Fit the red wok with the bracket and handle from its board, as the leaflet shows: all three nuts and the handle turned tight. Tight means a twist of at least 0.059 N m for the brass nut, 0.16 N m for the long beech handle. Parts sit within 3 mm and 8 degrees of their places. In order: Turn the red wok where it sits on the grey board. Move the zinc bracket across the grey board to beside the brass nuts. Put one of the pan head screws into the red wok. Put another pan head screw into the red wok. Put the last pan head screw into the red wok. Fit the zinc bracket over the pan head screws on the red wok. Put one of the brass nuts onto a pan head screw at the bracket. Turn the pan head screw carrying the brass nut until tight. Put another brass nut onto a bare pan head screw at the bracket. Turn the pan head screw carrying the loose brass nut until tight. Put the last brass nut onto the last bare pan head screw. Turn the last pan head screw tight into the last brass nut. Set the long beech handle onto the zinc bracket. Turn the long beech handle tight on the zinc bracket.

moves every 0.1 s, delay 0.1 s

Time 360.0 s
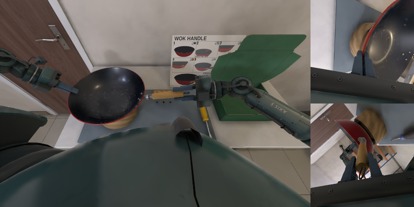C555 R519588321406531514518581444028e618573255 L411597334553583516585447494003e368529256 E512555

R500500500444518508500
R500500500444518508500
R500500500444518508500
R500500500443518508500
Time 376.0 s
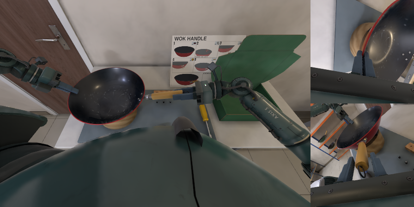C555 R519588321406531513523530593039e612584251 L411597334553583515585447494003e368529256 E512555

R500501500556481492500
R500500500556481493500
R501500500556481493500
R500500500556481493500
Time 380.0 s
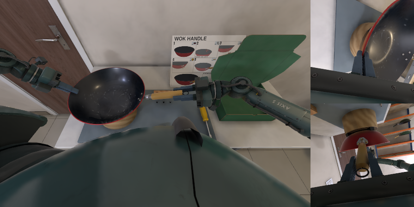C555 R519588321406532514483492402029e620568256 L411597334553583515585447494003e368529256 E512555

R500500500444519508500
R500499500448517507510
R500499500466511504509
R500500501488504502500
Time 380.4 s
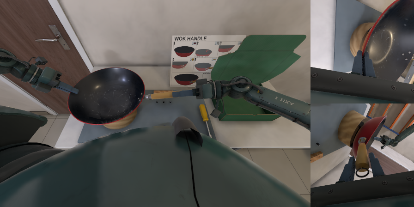C555 R519588321406532514466425443038e622562259 L411597334553583515584447494003e368529256 E512555

hold
R500500500504498500500
R500500500524492497500
R500500500544485494500
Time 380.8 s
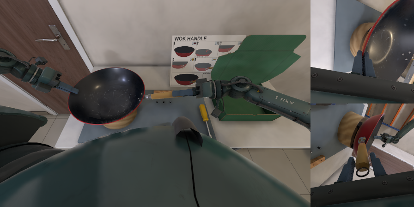C555 R519588321406531513467426441038e622561259 L411597334553583515584447494003e368529256 E512555

R500500499554482493500
R500500500556482493500
R500501500557481492500
R500500500557481492500
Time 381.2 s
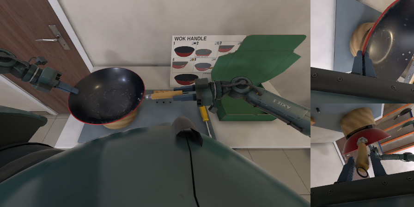C555 R519588321406531513484495401038e620567257 L411597334553583515585447494003e368529256 E512555

R501500500555482493500
R500500500555481493500
R500501500556481492500
R500501500557481492500
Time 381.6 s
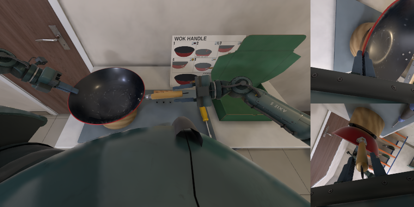C555 R519588321406531513514570430038e618573255 L411597334553583515585447494003e368529256 E512555

R500500500556481493500
R500500500556481493500
R500500500556481493500
R500500500555482493500
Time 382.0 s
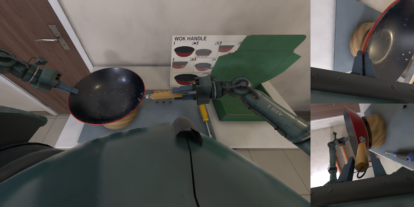C555 R519588321406532513533594510038e615578253 L411597334553583515584447494003e368529256 E512555

R500500500556481493500
R501500500556481493500
R501501500557481492500
R500501500556481492500
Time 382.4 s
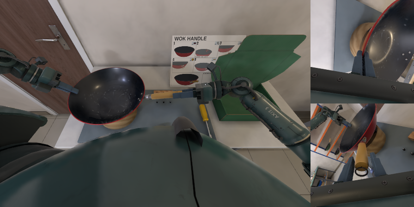C555 R519588321406531513528549583038e612583252 L411597334553583515584447494003e368529256 E512555

R500500500556481493500
R500500500556481493500
R500500500556481493500
R500500500556481493500
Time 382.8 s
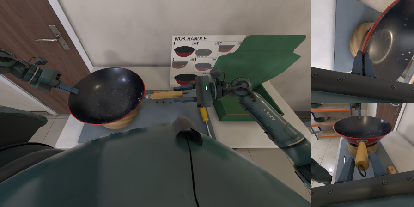C555 R519588321406532514503467594038e609587250 L411597334553583515585447494003e368529256 E512555

R500500500555481493500
R500500500557481492500
R500500500556482492500
R500500500552483493500
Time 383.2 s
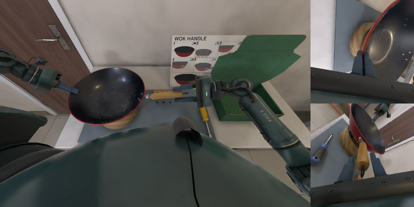C555 R519588321406531514475410536038e606591250 L411597334553583515584447494003e368529256 E512555

R500500500533489496500
hold
hold
hold
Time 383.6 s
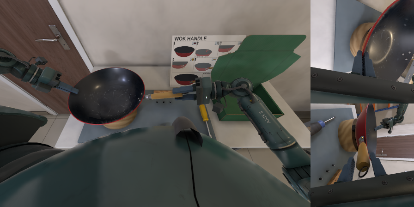C555 R519588321406531514468405496038e604593249 L411597334553583515585447494003e368529256 E512555

R500500500500499500462
hold
hold
hold
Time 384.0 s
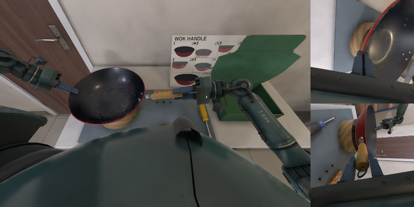C555 R519588321406531513468405495030e604593249 L411597334553583515585447494003e368529257 E512555

R500501500487505501500
R500501500465512504500
R500501500449517506500
R500501501444519507500
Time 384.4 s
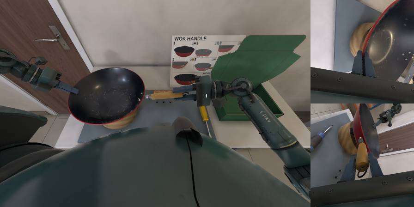C555 R519588321406531514474408530030e605592249 L411597334553583515585447494003e368529257 E512555

R500501500443519507500
R500501500443519507500
R500501500443519507500
R500501500443519507500
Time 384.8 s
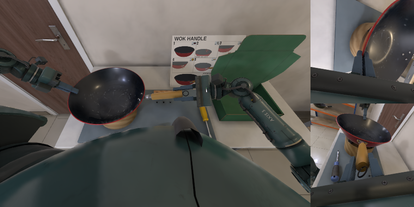C555 R519588321406531514501461592030e608589250 L411597334553583515585447494003e368529257 E512555

R500501500444518507500
R500501500444518507500
R500501500443518507500
R500501500443518507500
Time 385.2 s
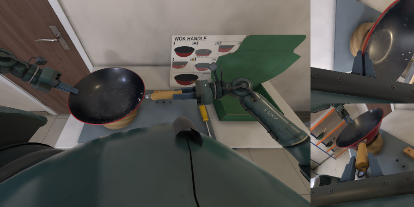C555 R519588321406531514527542586030e611585251 L411597334553583515585447494003e368529257 E512555

R500501500444518507500
R500501500444518507500
R500501499443518507500e509485505
R500500499443518507500
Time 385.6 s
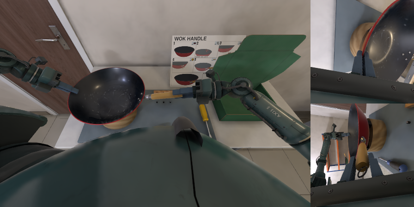C555 R519588321406531514533593518030e614581252 L411597334553583515585447494003e368529257 E512555

R500500500443518508500
R500500500444518508500
R500500500444518508500
R500500500443519508500
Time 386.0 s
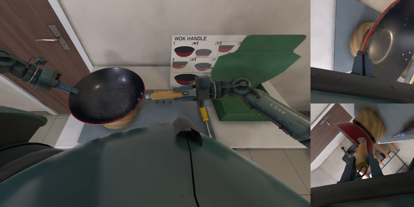C555 R519588321406532514516575436030e617575254 L411597334553583515585447494003e368529256 E512555

R500500500444518508500
R499500500444518508500
R499500500443519508500
R499499500443519508500
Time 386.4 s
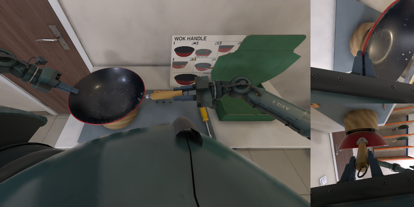C555 R519588321406532514486502401030e619569256 L411597334553583515585447494003e368529256 E512555

R499499500443519508500
R500500500445519508500
R500500500457514506510
R500500501479507503508
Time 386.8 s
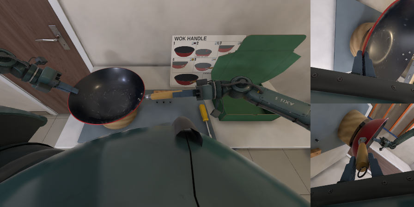C555 R519588321406532514467429438030e621562258 L411597334553583515585447494003e368529256 E512555

hold
R500500500
R500500500513496498500
R500500500535488495500
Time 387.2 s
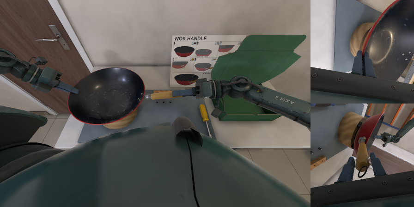C555 R519588321406532514466423445038e622561259 L411597334553583515585447494003e368529256 E512555

R500500500550483494500
R500500500555481493500
R500500500556481493500
R500500500557481493500
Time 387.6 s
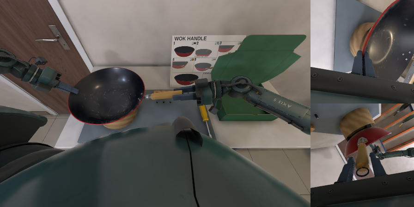C555 R519588321406532513481484403038e620566257 L411597334553583515585447494003e368529256 E512555

R501501500556482493500
R501501500556482492500
R500500500557481492500
R500500500556481493500
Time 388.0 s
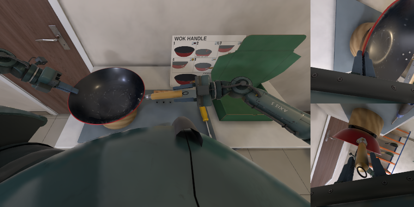C555 R519588321406532514510563423038e618572255 L411597334553583515585447494003e368529256 E512555

R500501500556481493500
R500500500556481492500
R500500500555482492500
R500500500556481493500
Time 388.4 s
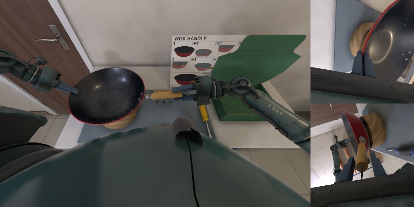C555 R519588321406532513532595500038e616578253 L411597334553583515585447494003e368529256 E512555

R500500500556481493500
R500500500556481493500
R500500499555481493500
R500500500556481493500
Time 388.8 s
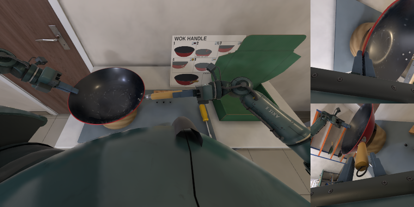C555 R519588321406532513530557577038e613583252 L411597334553583515585447494003e368529256 E512555

R500501500556482493500
R500501500556481493500
R500500500555481492500
R501500501556481492500
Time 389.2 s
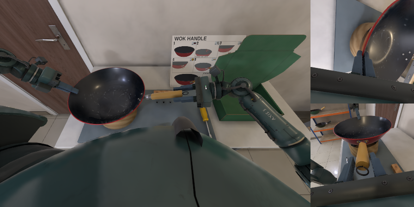C555 R519588321406531513506478597038e609587251 L411597334553583515585447494003e368529256 E512555

R500500500556481493500
R500500500556481493500
R500500500556481493500
R500500499556481493500
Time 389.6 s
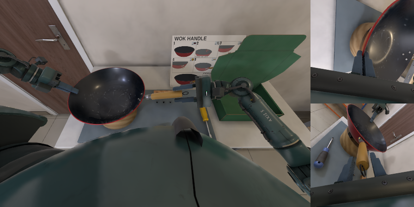C555 R519588321406531514478414547038e606590250 L411597334553583515585447494003e368529256 E512555

R500500500544486494500
R500500500521493497500
hold
hold
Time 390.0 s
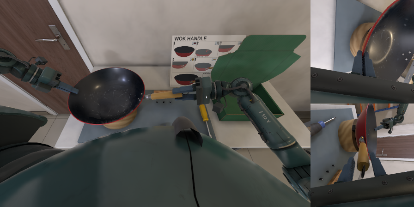C555 R519588321406531513468405496038e604592249 L411597334553583515585447494003e368529256 E512555

R500500500500500500500
hold
hold
R500500500500500500462
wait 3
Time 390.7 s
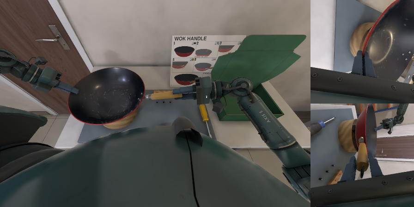C555 R519588321406531514468405495028e604592249 L411597334553583515585447494003e368529257 E512555

R501501501487504501500
R501501501465512504500
R500501500449517506500
R500501500445519507500
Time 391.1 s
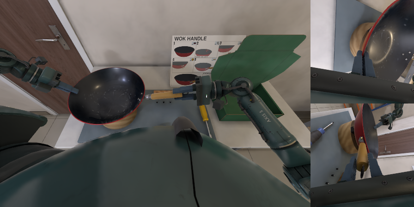C555 R519588321406531513472406520028e605592250 L411597334553583515585447494003e368529257 E512555

R501501500444519507500
R501501501443519507500
R501501501443519507500
R500501500444518506500
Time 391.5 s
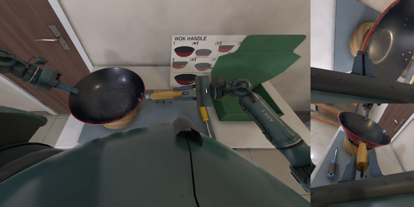C555 R519588321406531514497452588028e608589250 L411597334553583515585447494003e368529257 E512555

R500501500443519507500
R501501500443519507500
R501501500443518507500
R500501500443518507500
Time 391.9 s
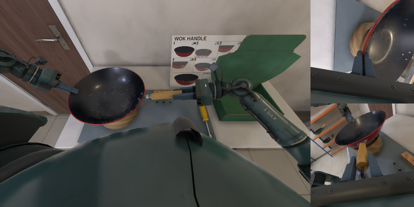C555 R519588321406531514524532592028e611585251 L411597334553583515585447494003e368529256 E512555

R500501499443518507500
R500501499443518507500
R500500501512496499500 L500500500500500500500
hold
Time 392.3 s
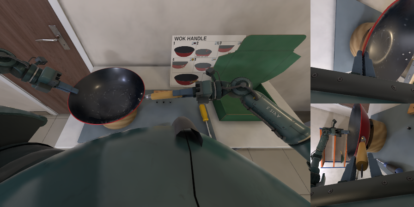C555 R519588321406531514534589529027e614581252 L411597334553583515585447494003e368529257 E512555

hold
hold
hold
R500499501496502501500
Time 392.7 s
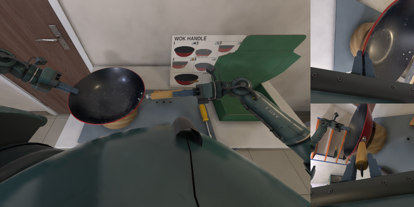C555 R519588321406531513533574558026e613583252 L411597334553583516585447494003e368529256 E512555

R500499501492503501500
R500500500494503501500
hold
hold
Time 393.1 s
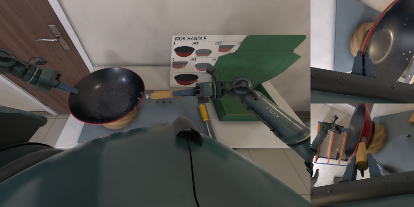C555 R519588321406531514534579552025e613582252 L411597334553583515585447494003e368529256 E512555

hold
hold
R501499500496502500500
R501499499476508503500
R501499500456515506500
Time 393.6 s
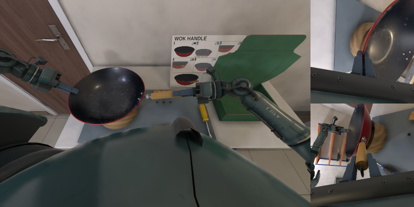C555 R519588321406531514534582546025e613582252 L411597334553583515585447494003e368529256 E512555

R501500500445518507500
R501500500443519508500
R500501500440520509500
R500501501441520509500
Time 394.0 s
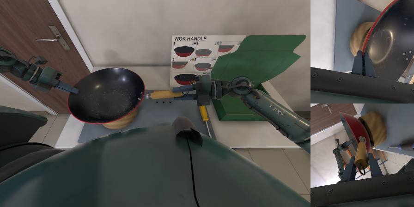C555 R519587321406532514526591467029e616577253 L411597334553584515585448494003e368529257 E512555

R501500501441520509500
R500500500442519509500
R500499499442520509500
R499498500442520509500
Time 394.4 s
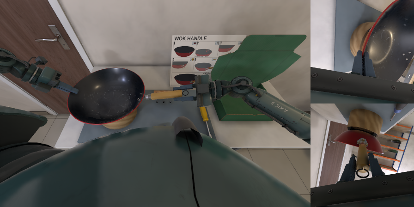C555 R519588321406532514499536407030e618572255 L411597334553583515585447494003e368529257 E512555

R500499501442520509500
R500501501442521509500
R500501500441521509500
R499499501446519508508
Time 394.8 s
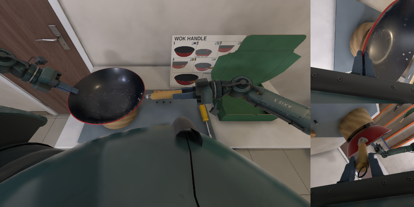C555 R519588321406532514472454416030e621566257 L411597334553583515585447494003e368529256 E512555

R500499501466512505500
R500501500487505502500
hold
R500500500503499499500
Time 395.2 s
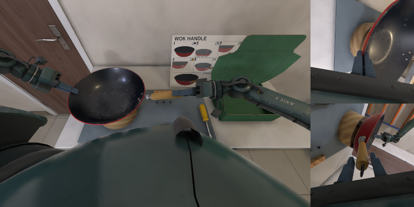C555 R519588321406531514466423446038e622562258 L411597334553583516585447493003e368529256 E512555

R500500500523492497500
R500500499544485494500
R500501499554482492500
R500500500556481492500
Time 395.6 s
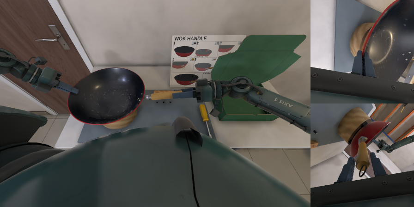C555 R519588321406531514472456415038e621564257 L411597334553583516585447493003e368529256 E512555

R500500500556481492500
R500500500556482492500
R500500500557481492500
R501500500555481492500
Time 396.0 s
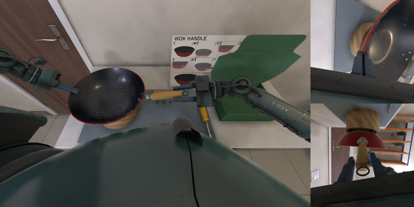C555 R519588321406531514498537407038e619571255 L411597334553583516585447493003e368529256 E512555

R501500500556481492500
R500500500556481492500
R500501500557481492500
R500501500556482493500
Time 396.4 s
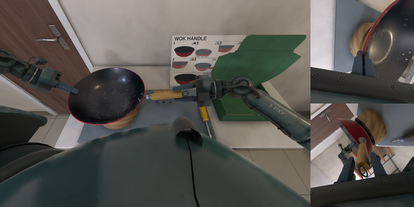C555 R519588321406532514526591468038e617576254 L411597334553583516585447493003e368529256 E512555

R500500500556481493500
R500500500554482492500
R500500500541486494500
R500500500526491496500
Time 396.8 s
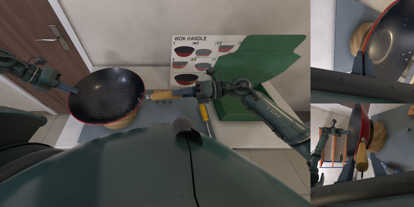C555 R519588321406532514534580548038e614581252 L411597334553583516585447493003e368529256 E512555

R500500500520493497500
R500500500519494498500
R500500500518494498500
R500500500520493497500
